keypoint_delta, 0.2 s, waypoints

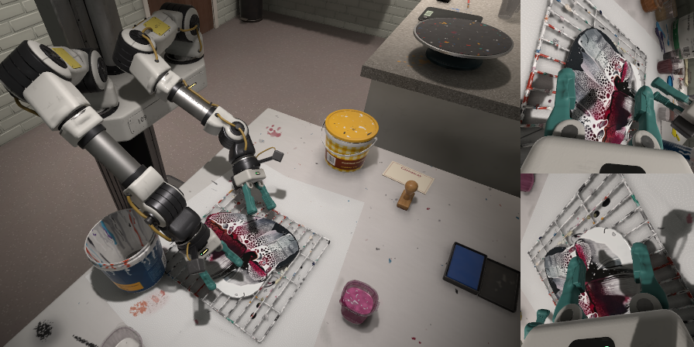R -78 657 385, 52 82 -23, -76 33 -56, 55. L 1 647 551, 36 54 -77, -53 -56 -64, 72. Camera 724, 0 70 72, 100 0 0

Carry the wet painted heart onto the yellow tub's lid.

R501509500 L500509500
